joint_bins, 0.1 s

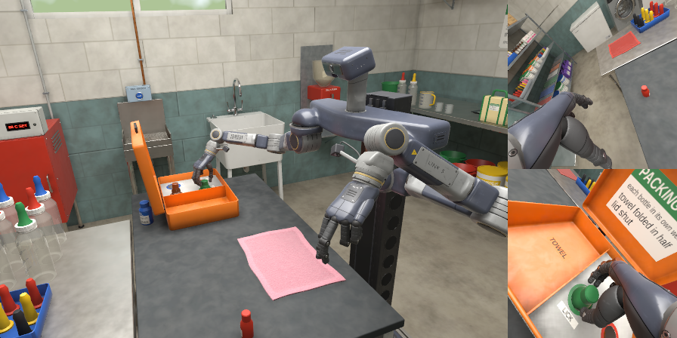R joints 94 73 -70 52 96 -75 -62, 371 -655 87, 0 0 -100, 98 22 0, 47, tips 15 16 124, 24 78 125, 6 78 125, -10 41 65, -22 40 58. L joints 85 94 -52 108 86 -95 32, 407 373 326, -3 0 -100, -98 -18 3, 96, tips 15 12 123, 23 -106 124, 6 -106 125, -10 -40 72, -21 -38 71. Torso joints 542. Base. Camera 835 834 741, -42 -83 -36, -89 46 -4

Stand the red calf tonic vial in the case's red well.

128 128 128 128 128 128 128 125 128 128 128 128 128 128 128 128 128 128 127 128 128 128 128 128 128 128 128 128 128 128 255 128 128 128 128 128 128 128 128 128 128 128 127 128 127 126 128 128 128 128
